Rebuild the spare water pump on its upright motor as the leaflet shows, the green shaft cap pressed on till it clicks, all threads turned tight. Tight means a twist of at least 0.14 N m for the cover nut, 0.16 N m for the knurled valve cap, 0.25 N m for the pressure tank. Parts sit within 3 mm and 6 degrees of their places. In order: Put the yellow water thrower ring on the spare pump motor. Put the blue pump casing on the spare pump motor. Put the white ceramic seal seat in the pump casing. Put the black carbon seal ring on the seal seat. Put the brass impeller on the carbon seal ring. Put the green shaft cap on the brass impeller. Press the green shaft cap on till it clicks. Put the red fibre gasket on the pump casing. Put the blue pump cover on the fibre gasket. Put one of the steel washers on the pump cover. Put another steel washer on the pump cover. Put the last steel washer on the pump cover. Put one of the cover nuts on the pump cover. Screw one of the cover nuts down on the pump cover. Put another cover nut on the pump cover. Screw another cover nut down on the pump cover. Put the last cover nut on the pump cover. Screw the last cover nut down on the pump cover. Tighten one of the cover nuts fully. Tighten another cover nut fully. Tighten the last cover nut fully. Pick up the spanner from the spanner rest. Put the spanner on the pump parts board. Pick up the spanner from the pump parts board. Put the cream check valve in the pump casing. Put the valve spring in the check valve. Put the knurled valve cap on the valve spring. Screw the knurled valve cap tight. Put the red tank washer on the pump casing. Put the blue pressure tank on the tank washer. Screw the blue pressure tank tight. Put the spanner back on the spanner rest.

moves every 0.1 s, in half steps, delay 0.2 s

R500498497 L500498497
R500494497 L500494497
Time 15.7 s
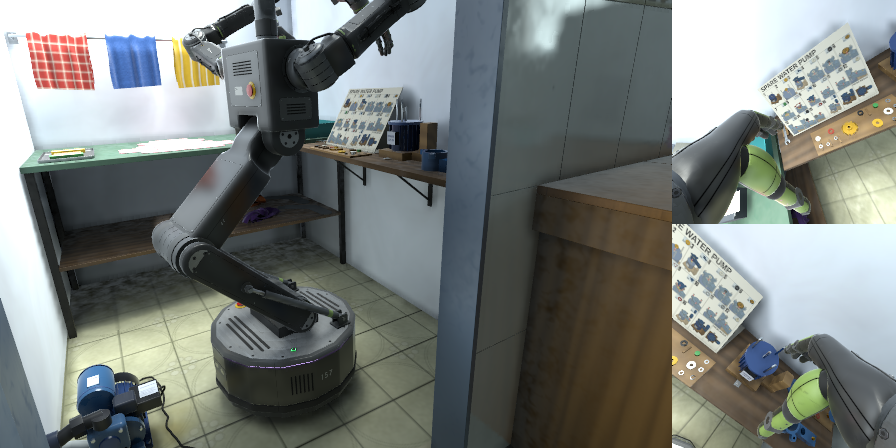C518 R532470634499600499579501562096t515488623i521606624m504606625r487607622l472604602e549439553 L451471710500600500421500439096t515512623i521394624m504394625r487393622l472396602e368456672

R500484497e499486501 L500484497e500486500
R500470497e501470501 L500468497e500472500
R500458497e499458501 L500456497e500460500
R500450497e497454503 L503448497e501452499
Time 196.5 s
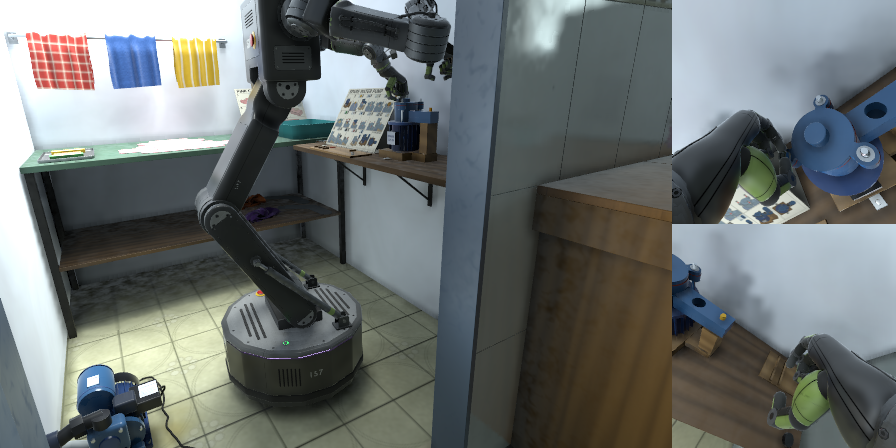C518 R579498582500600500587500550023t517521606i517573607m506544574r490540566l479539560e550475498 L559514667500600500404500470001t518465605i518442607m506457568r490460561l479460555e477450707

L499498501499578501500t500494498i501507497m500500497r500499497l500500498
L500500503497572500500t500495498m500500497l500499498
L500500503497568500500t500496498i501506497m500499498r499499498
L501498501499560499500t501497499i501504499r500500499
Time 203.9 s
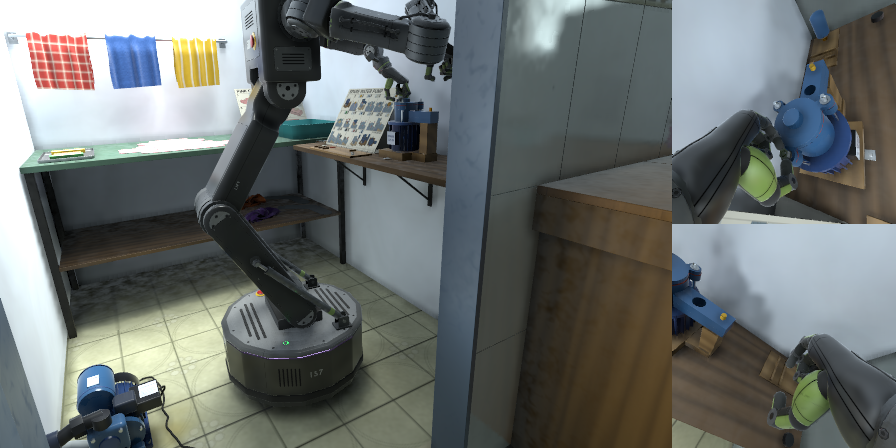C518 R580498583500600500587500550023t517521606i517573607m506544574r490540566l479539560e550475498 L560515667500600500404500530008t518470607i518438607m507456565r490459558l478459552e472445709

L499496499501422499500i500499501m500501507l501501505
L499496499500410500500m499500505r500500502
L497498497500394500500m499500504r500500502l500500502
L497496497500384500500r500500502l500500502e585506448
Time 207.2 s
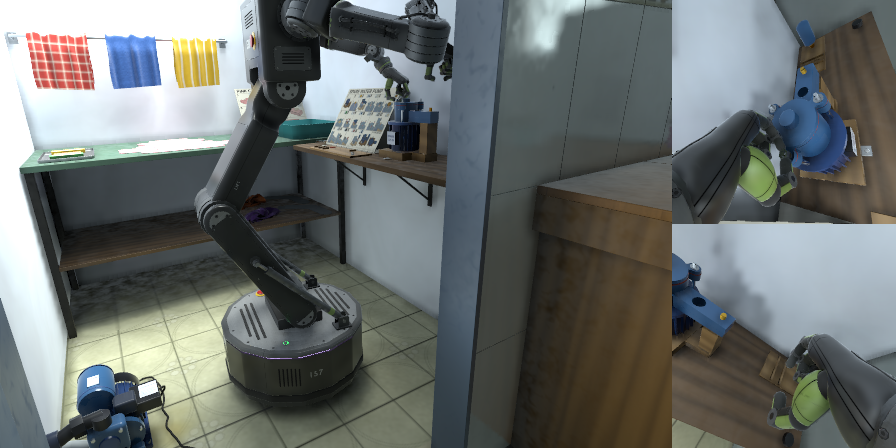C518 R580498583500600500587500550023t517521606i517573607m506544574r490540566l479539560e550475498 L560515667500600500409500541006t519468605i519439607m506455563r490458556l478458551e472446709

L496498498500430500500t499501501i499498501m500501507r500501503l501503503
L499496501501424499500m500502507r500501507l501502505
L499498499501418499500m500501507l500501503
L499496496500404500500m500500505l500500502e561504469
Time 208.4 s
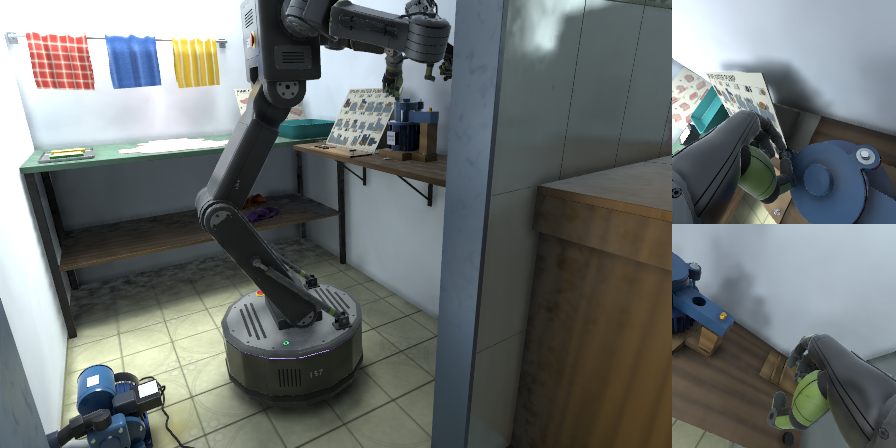C518 R580498582500600500587500550023t517521606i517573607m506544574r490540566l479539560e550474498 L559514666500600500502500400003t518466606i518440608m506456574r490460566l479461560e501451689

L498498504500592500500t501494497i501506497
L498498504500614500500m500500497r500500497l501500497e431478561
L498498504500616500500t500493497i501507497m500500497r500500497l501499497
L500500503499618501500m500500497
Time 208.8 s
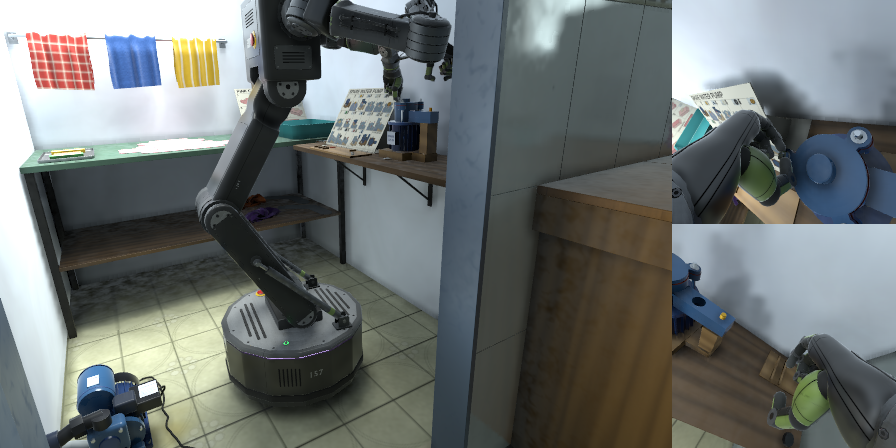C518 R579498582500600500587500550023t517521606i517573607m506544574r490540566l479539560e550474498 L559514666500600500451500413002t518466605i519442607m506456571r490460563l479461557e493448697

L500500503499616501500m500500497r500500497l500500498e415492552
L500500503499604499500m500500497r500500497l500500498
L500500503499590499500m500500497l500500498
L500502503499582499500m500500497r499499497l500499498
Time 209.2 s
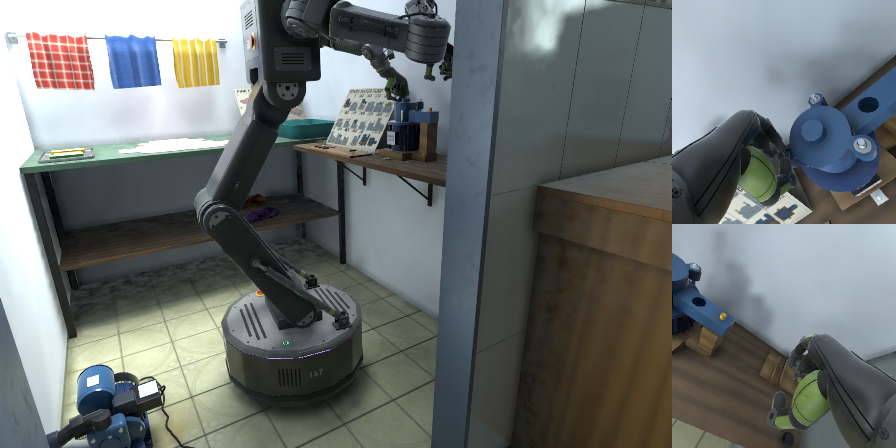C518 R579498582500600500587500550023t517521606i517573607m506544574r490540566l479539560e550475498 L559514666499600501403499477002t518466606i518442607m506456567r491460560l479460554e476446707

L500502503500574500500
L500500503500566500500m500499498l500499499e494498503
L500500503497562500500
L500500503497552500500t500496499i501504499
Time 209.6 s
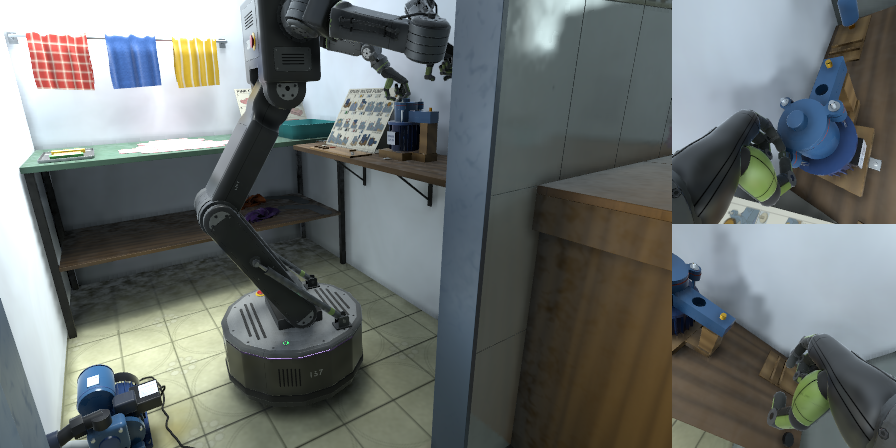C518 R579498582500600500587500550023t517521606i517573607m506544574r490540566l479539560e550475498 L560515666500600501405499532001t518465605i518442607m506456564r490459557l479459552e472446709

L500500503499530499500t500499500i500501500m500501501
L500500503500500500500t500502500i500498500
L497500503499466501500t499504501i499496500
L496500501499444501500t500504501e496492501
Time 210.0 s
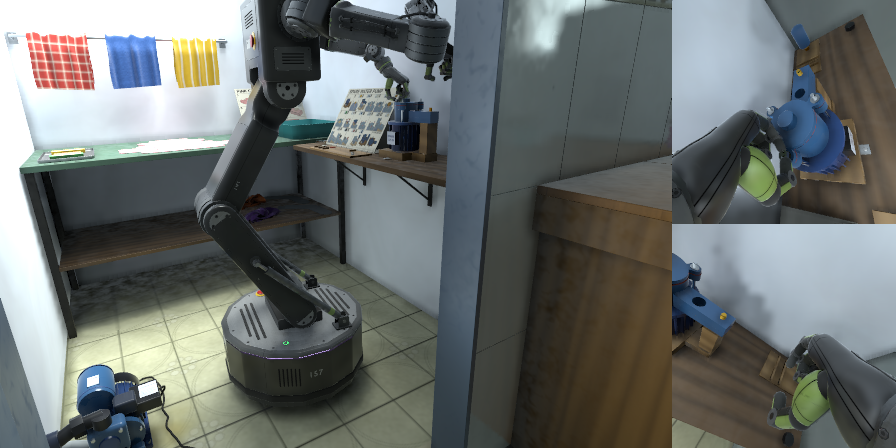C518 R579498582500600500587500550023t517521606i517573607m506544574r490540566l479539560e550475498 L560515667500600500415500552002t519466606i518441608m506456564r490459557l479459552e472448709

L496498498500436500500t500502500
L496498498500430500500t500501499i500498500m500500503r500500502l500501502
L499496499501424499500m500500506r500500504l501503503
L499496499501422499500t499501500m500500506r500501503l500502505
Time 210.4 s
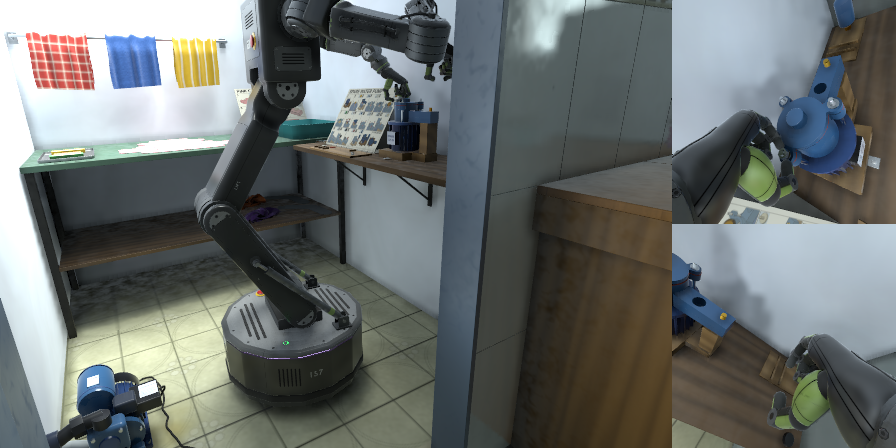C518 R579498582500600500587500550023t517521606i517573607m506544574r490540566l479539560e550475498 L559515667499600500401499510007t518469606i518437608m506456565r490459557l478459552e472447709

L499496499500410500500i500499500m500500506r500499504
L497496497500394500500r500500504e573504462
L499498496501384499500m500500503l501500502
L499498496501380499500t500498500i500502500r500501504l501500503e590508436
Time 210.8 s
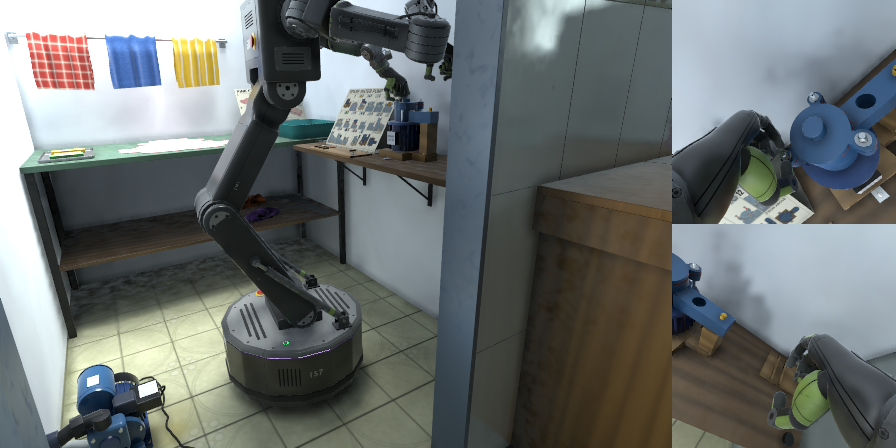C518 R579498582500600500587500550023t517521606i517573607m506544574r490540566l479539560e550474498 L559515667500600499416499446009t518470606i518436608m506457572r490459562l478461557e482448704

L495500494501380501500t500496500i500505500
L493496495500382503500e576510429
L496494496500414503500t500501500i500502500e552504448
L496498498501462501500t500499499i500502499r500500499
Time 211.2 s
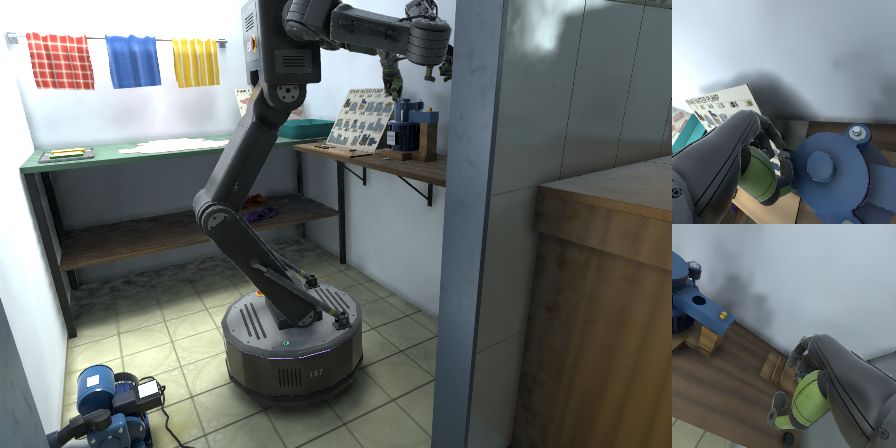C518 R580498582500600500587500550023t517521606i517573607m506544574r490540566l479539560e550475499 L559514666501600500487500401004t518467606i518439608m506457574r490460566l479461560e499450691

L497500503500524500500t501496498i501504497m500500497r500500497l500500498
L497500503500578500500t501492497i501507496l501500497
L497498503500608500500i501506497m500500497r500500497e436478560
L497498503500618500500t500493497i501506498m500500497r500500497l501499497
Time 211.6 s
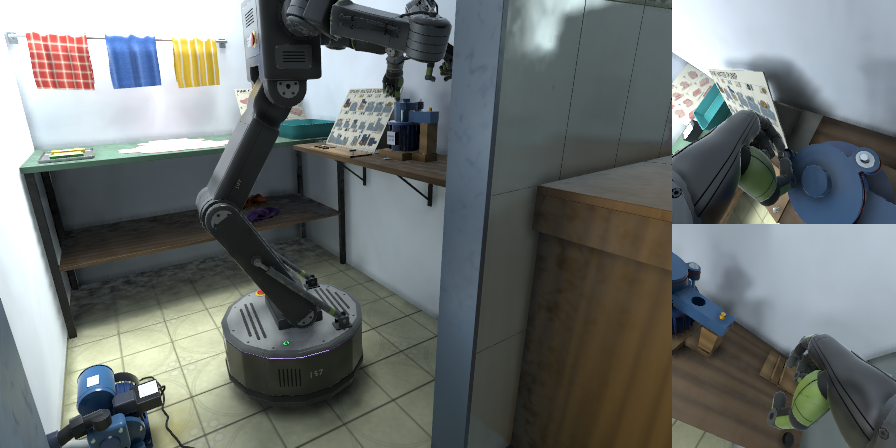C518 R580498582500600500587500550023t517521606i517573607m506544574r490540566l479539560e550474498 L559515666500600500477500403002t518466605i518441606m507457572r490460564l479461558e497450692

L498498504499620501500m500500497r500500497e413488562
L498500504499618501500i501506498m500500497r500500497l500500498
L500500503500608500500t500493497m500500497r500500497l500500498e428496540
L500500503500594500500
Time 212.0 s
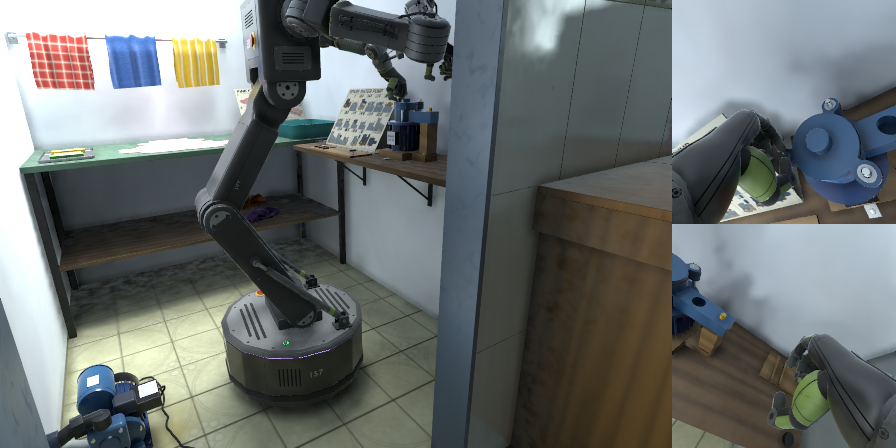C518 R579498582500600500587500550023t517521606i517573607m506544574r490540566l479539560e550475498 L559515666499600500411499455002t518466605i518441607m507457568r490460561l479460555e480447705

L500500503499584499500m500500497r500499497l500499498
L500500503499576499500
L500500503499568499500
L501500504499564499500t500493497i501507497m500499498r500499499l500499499
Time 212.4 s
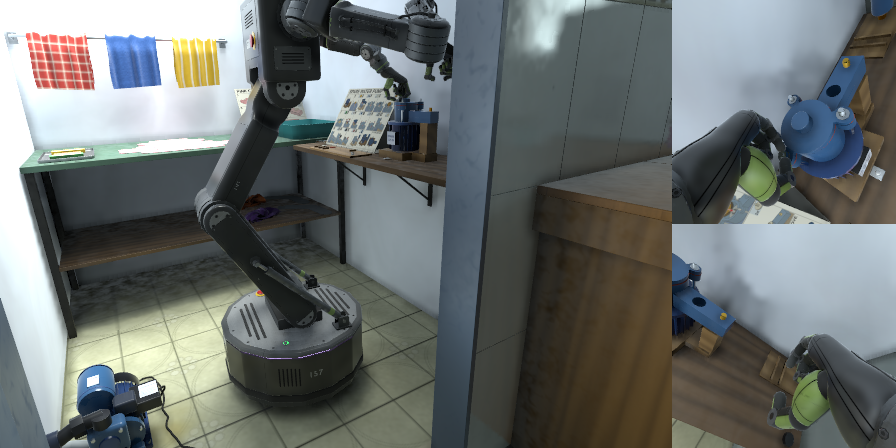C518 R579498582500600500587500550023t517521606i517573607m506544574r490540566l479539560e550475498 L560515666499600501401499517002t518465606i518441607m507457565r490460558l479460553e472446709

L501500504499558499500
L501500504499534499500
Lm500499499r499499499l500499499
L500500503499502501500
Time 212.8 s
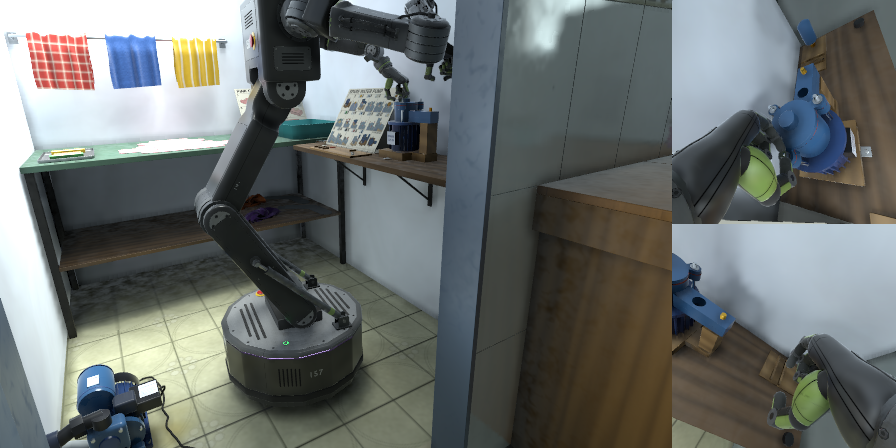C518 R579498582500600500587500550023t517521606i517573607m506544574r490540566l479539560e550475498 L560515666501600500415500553002t518466606i518441607m507456563r490459557l478459552e472449709

hold
hold
L500500503500500500500t500495498i501505498r500499500
L500500503500498500500t500498499i500502499r500499500
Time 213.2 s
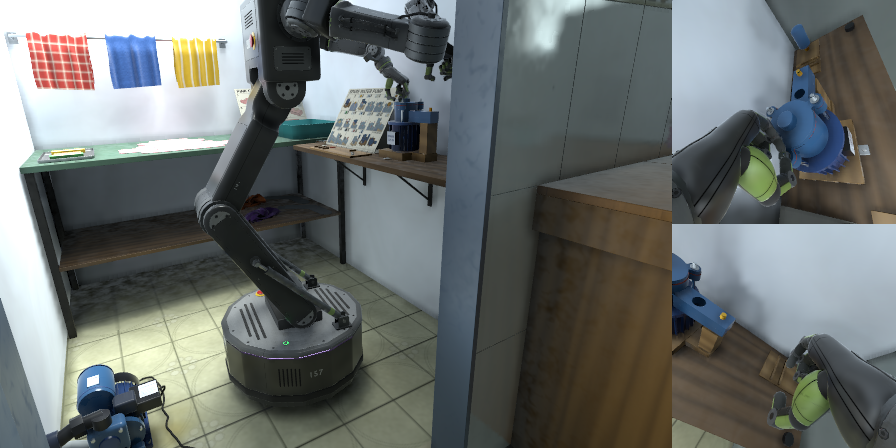C518 R579498582500600500587500550023t517521606i517573607m506544574r490540566l479539560e550475498 L560515666500600500416500554002t518466606i518441607m507455562r490458556l478458551e472449709

L498500504500476500500t500501500i500499500r500501500
L498500504500452500500t500504502i500496500r500501500
L496500501500438500500t500505501e501490499
L496498498500434500500i500497500
L497496497500428500500i499498500m500500501r500500501l500500501
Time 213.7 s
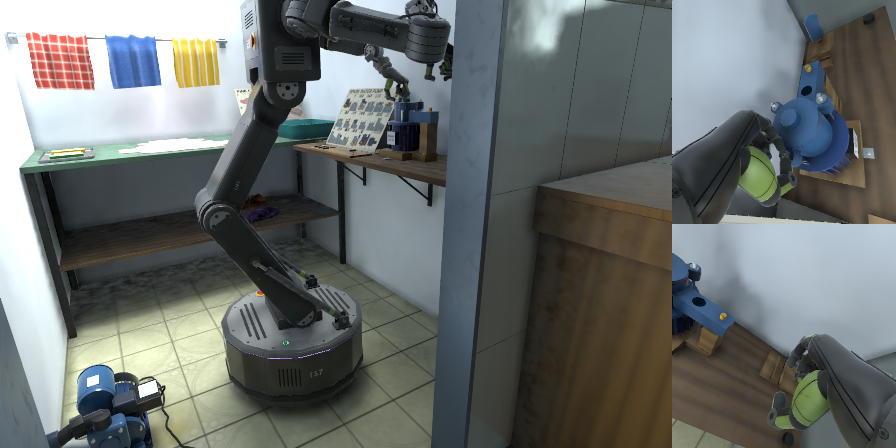C518 R580498583500600500587500550023t517521606i517573607m506544574r490540566l479539560e550474498 L560515667500600500406500534006t518468607i518439607m507455562r490458556l478458551e471446709

L499496499500422500500t499500499m500501505r500501504l500501501
L499496499501414499500m500501506l501502505
L497498497501400499500t499500500i500499500m500500506r500501507l500501503e564502467
L496498496500386500500m500500506l501502505
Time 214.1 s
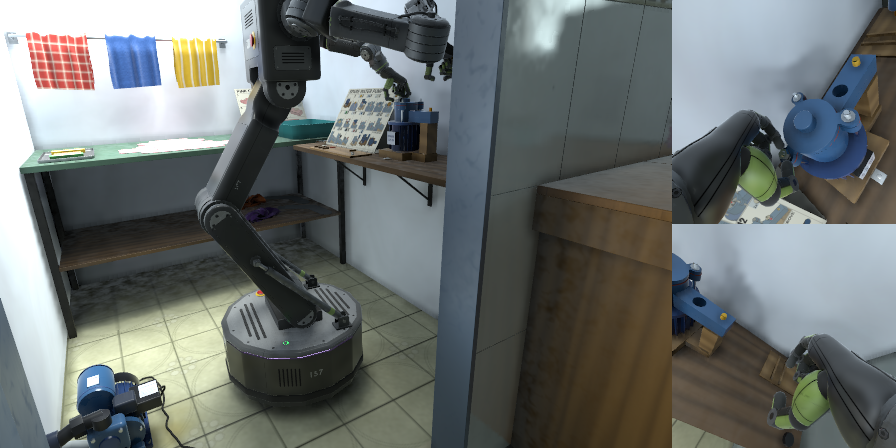C518 R579498582500600500587500550023t517521606i517573607m506544574r490540566l479539560e550474498 L559515667499600500402499480009t518470606i518436607m507455565r490459558l478459552e476448707

L497496497500382500500m500500505r500500504l501501504e588508443
Re500500500 L497496497500382500500t500495500i500505500m500501505r500500503l501501504
Re501504501 L497498497501380501500i500505500e582512427
L495502494501398504500e566510436
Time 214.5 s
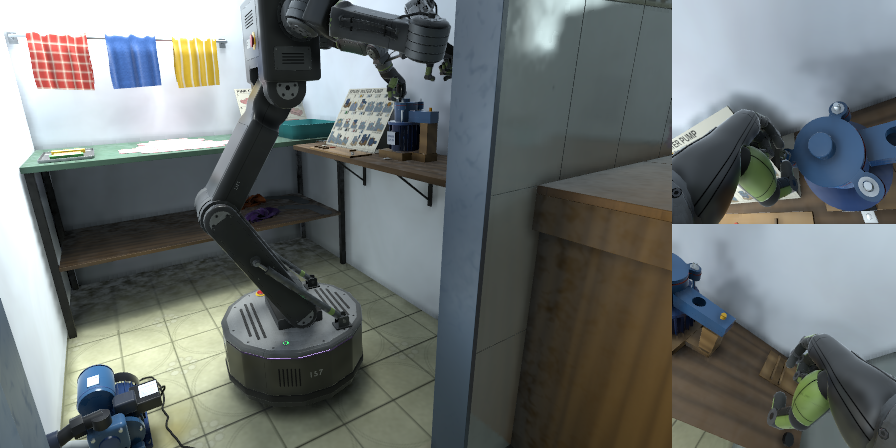C518 R579497582500600500587500550023t517521606i517573607m506544574r490540566l479539560e550474498 L559514667501600499447500415009t518470606i518436607m507456572r490460564l479461558e493449697

Re501500501 L496492496501442501500t500501500i500500499e538498461
L494500500501496501500t500499499i500501499m500500498r500500498l500500499e506494492
L496502504500558500500t501497497i501504497m500500497r500500497l500500497e473488530
L498496504500600500500t501494497i501506497m500500497l501500497
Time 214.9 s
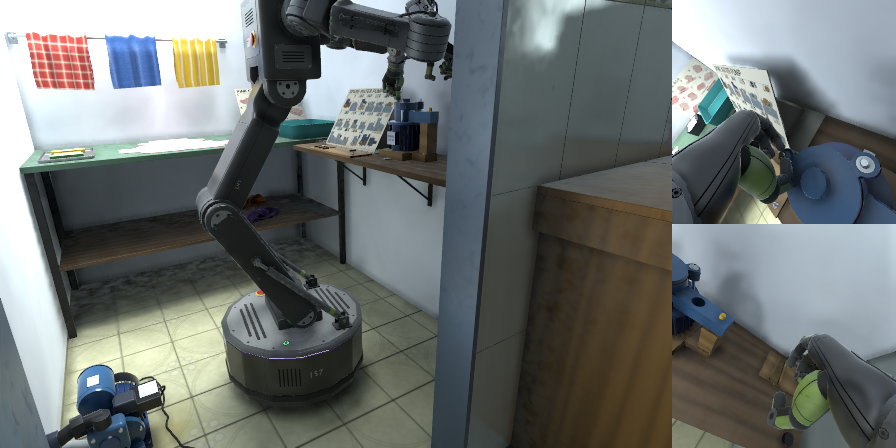C518 R580498582500600500587500550023t517521606i517573607m506544574r490540566l479539560e550475498 L559515666500600500502500400004t518467606i518439607m507457574r490460566l479461559e501450689

L498496504500616500500i501507497m500500497r500500497
L498504504499618501500t500493497i501506498m500500497r500500497l501499498e419492562
L498504504499620501500m500500497l501499498
L498504504500614500500m500500497r500500497l500500498e422498545
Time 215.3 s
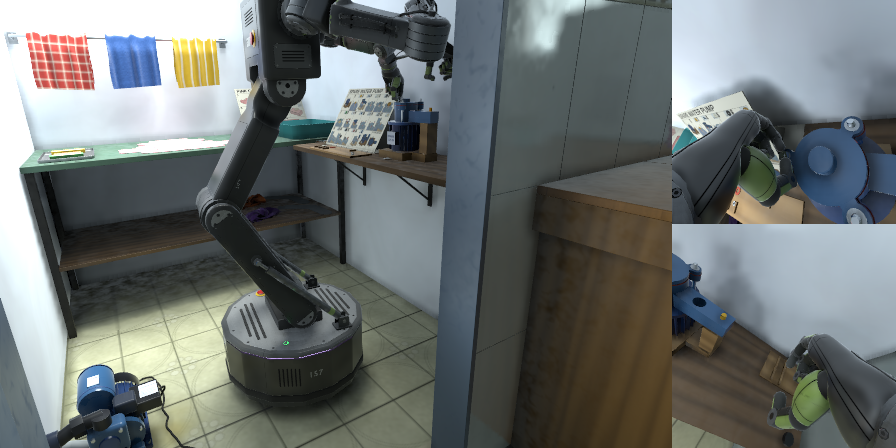C518 R579498582500600500587500550023t517521606i517573607m506544574r490540566l479539560e550474498 L559514666500600500437500422003t518467606i518441606m507456571r490460563l479461556e487446701

L498504504500600500500m500500497l500500498
L498504504500588500500m500500497r500499497l500500498
L498504504500580500500
L498504504497572500500m500500497r500499498l500499498
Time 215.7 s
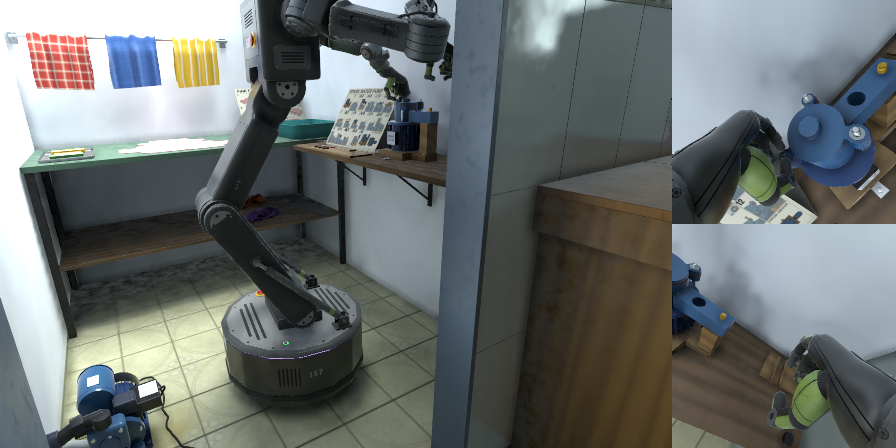C518 R579498582500600500587500550023t517521606i517573607m506544574r490540566l479539560e550474498 L560514666499600500401500490003t518466606i518441606m507456567r490460559l479460553e474446708

L500504503497566500500
L501504504499562499500m500499498r500499499
L501504504499546499500t500497499i500502500m500500501l500500501
L500504506500522500500t500501500i500499500r500500501l500501501
